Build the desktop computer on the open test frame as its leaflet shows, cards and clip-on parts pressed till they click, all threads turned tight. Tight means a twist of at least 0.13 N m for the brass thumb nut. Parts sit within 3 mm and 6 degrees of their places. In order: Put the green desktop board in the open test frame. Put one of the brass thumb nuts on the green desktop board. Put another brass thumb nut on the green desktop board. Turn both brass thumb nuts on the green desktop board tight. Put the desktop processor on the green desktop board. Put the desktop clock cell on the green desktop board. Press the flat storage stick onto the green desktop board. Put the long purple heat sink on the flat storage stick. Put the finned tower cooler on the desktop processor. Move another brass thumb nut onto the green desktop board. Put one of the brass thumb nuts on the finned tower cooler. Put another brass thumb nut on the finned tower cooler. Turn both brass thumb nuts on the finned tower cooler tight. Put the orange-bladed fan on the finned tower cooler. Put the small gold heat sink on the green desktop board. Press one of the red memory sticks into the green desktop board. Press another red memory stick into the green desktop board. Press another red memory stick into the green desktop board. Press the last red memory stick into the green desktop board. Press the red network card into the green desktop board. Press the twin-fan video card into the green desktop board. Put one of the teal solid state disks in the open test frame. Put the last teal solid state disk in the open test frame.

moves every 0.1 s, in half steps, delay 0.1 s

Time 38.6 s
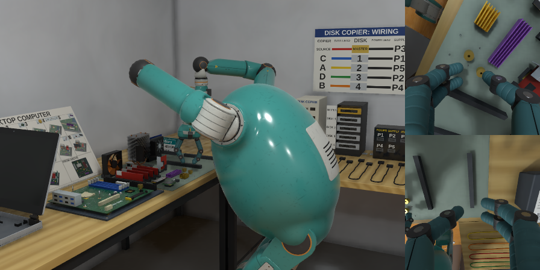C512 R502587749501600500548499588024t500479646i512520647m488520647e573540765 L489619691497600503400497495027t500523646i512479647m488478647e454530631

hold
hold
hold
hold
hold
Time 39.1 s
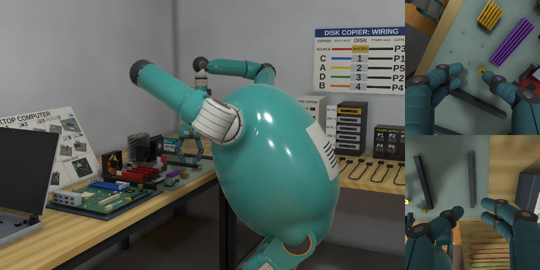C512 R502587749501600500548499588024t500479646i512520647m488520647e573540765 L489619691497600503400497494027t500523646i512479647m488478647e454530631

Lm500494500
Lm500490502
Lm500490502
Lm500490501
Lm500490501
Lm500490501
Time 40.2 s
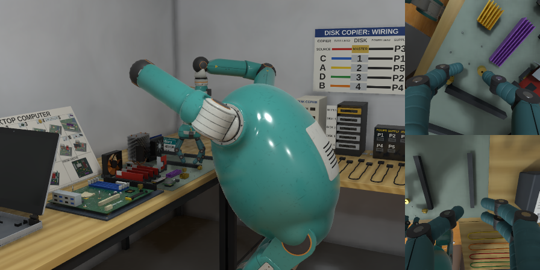C512 R502587749501600500548499588024t500479646i512520647m488520647e573540765 L489619691497600503400497494040t500523646i512479647m488452649e454530631

Lm500490499
L503500503497500503500m500490498
L513498512487510511500m500490498
L524494523473520519500m500490497
L535494532460528526500m500490497
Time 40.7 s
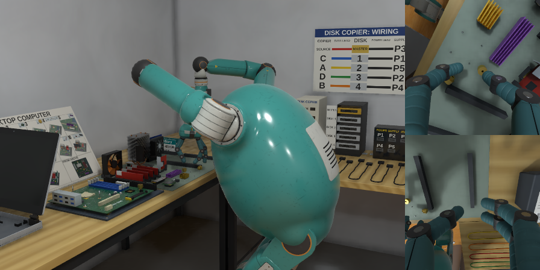C512 R502587749501600500548499588024t500479646i512520647m488520647e573540765 L490619692491600497400491499049t500523646i512479647m488436647e461530639

L541496536453532528500m500490497
L541506536452532527500m500492497
L537514531453530522500m500494498
L528518524460524517500m500495499
L522516518470516511500
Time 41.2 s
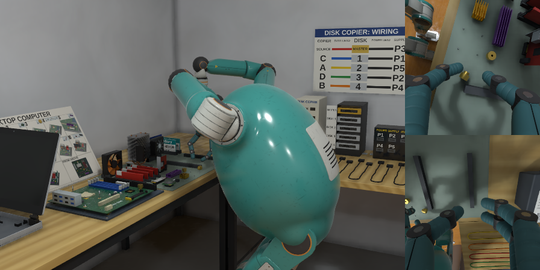C512 R502587749501600500548499588024t500479646i512520647m488520647e573540765 L498619700467588466408477531054t500523646i512479647m488424643e488541657

Re501500502 L511510511481510507500m500496499e536576516
L504504505493504505500m500496498e500556506
Lm500496498
L498500501501500502500m500496499
hold
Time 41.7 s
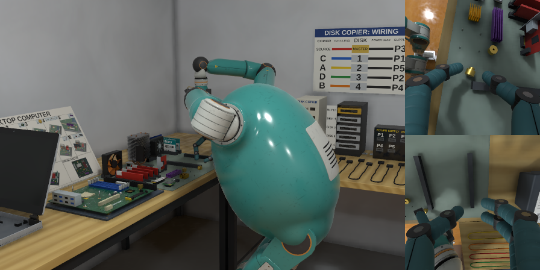C512 R502587749501600500548499588024t500479646i512520647m488520647e573540765 L501621702458579456412477542057t500523646i512479647m488418641e498556662

Lm500497499
Lm500496498
L498504501501502497500m500496498
L498508501503502497500m500496498
L498510501505502496500m500497498
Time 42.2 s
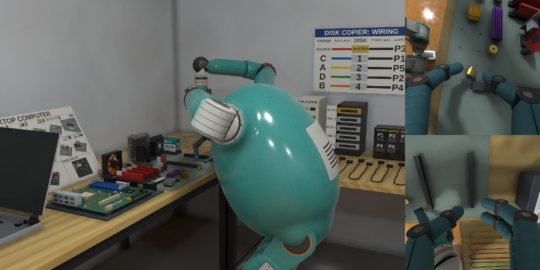C512 R502587749501600500548499588024t500479646i512520647m488520647e573540765 L501622703459580456412478543061t500523646i512479647m488411639e497556662

L498512501505502496500m500497498e494488500
L498512501503502497500
L500510500502504495500
L500512500504504494500
L498512501
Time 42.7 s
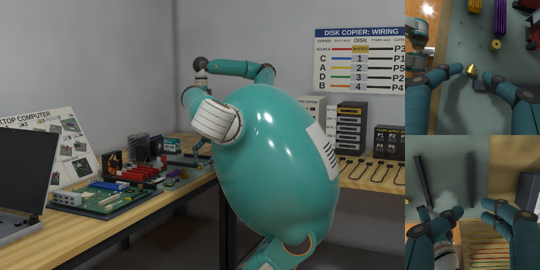C512 R502587749500600500548500588024t500479646i512520647m488520647e573540765 L501625703461583460413480544062t500523646i512479647m488408637e495554661

L498510501501500497500
L498508501
L497506499
L497506499
L499506498
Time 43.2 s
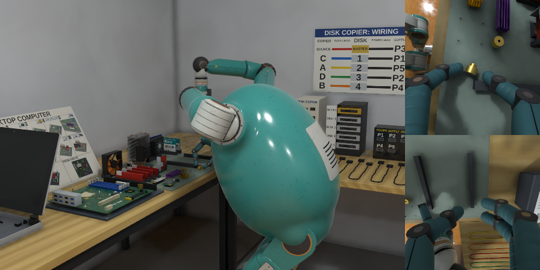C512 R502587749501600500548499588024t500479646i512520647m488520647e573540765 L500628703462584461413481544062t500523646i512479647m488408637e493555661

L499506498
Lt500499500
Lt500498500
Lt500498499
Lt500498499
hold
L500502500
L500504500t500501500
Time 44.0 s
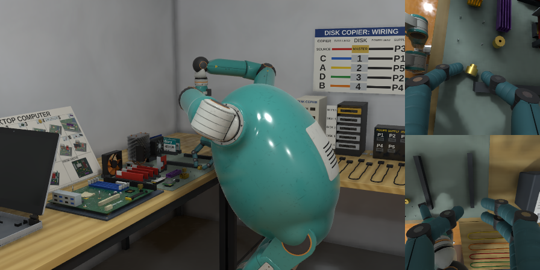C512 R502587749501600500548499588024t500479646i512520647m488520647e573540765 L500628702462584461412481544061t500521645i512479647m488408637e493556661

hold
Lt500502501
Lt500502501
hold
Li500505500
Lt500495501
Li500505500
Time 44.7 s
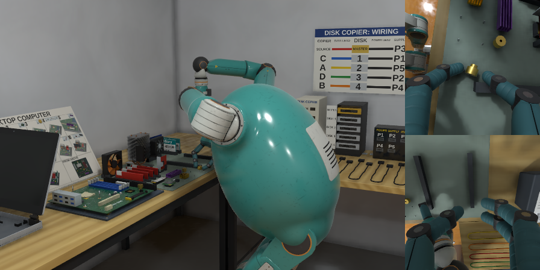C512 R502587749501600500548499588024t500479646i512520647m488520647e573540765 L500629702462584461412481544061t500523646i512481647m488408637e493556661

Li500506500
Lt500497500i500506499
Li500507499
Li500507498
Li500507498
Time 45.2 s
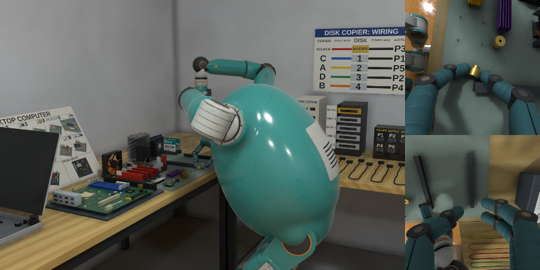C512 R502587749501600500548499588024t500479646i512520647m488520647e573540765 L500629702462584461412480544054t500519647i512489646m488408637e493556661

Li500507498
Li500507498
Li500508497
Li500508497
Li500509496
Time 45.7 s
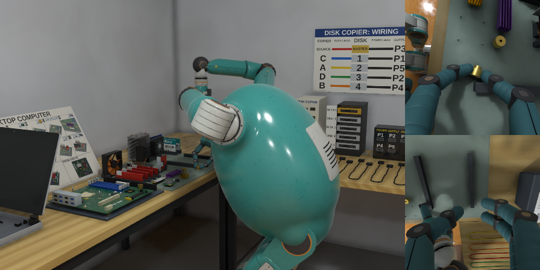C512 R502587749501600500548499588024t500479646i512520647m488520647e573540765 L500629702462584461412481544053t500521647i512493645m488408637e493556661

Li500509496
L501498502
L501494502
L500486500i500508496
L500480500
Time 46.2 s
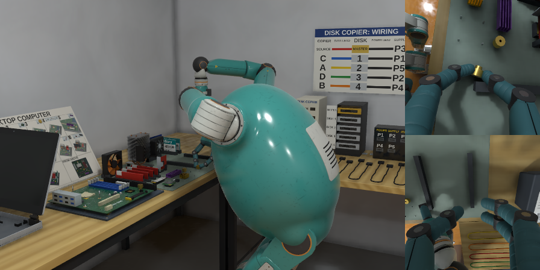C512 R502587749501600500548499588024t500479646i512520647m488520647e573540765 L500628702462584461412481544053t500522648i512495644m488408637e493556661

L500478500504502499500
L499478498505502496500
L497484497509500490500
L499492496513498484500
L498496494518498480500
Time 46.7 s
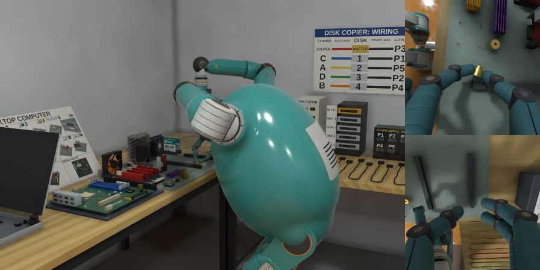C512 R502587749500600500548500588024t500479646i512520647m488520647e573540765 L500623702466588466412483544053t500522648i512496644m488408637e488550659

L498496494521500477500
L497496493526500473500
L497494493531500469500
L496496491534500466500
L496496489535500463500
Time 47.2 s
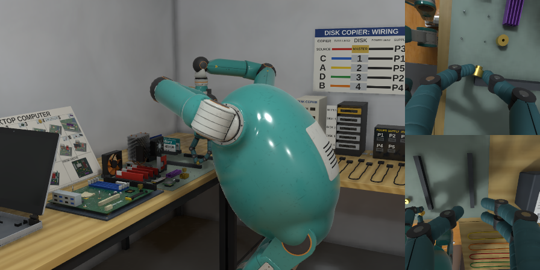C512 R502587749500600500548500588024t500479646i512520647m488520647e573540765 L500622700492599492409496541053t500522648i512496644m488408637e463545646

L495496487535500463500
L495498487537500462500
L498500488536500461500e420538413
L496504489535500461500
L496508489534500466500
